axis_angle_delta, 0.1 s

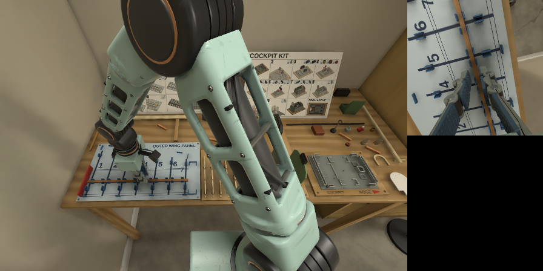R 310 349 908, 1 0 -100, -100 -1 -1, 18. Base. Head -1 52. Camera -4 135 1536, 62 -1 -78, -1 -100 0

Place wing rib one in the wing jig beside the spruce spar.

position: 0.4 -2.0 1.5; rotation: -0.01 0.00 1.00 6.4; gripper: 1.3
base: 0.0 0.0 0.0
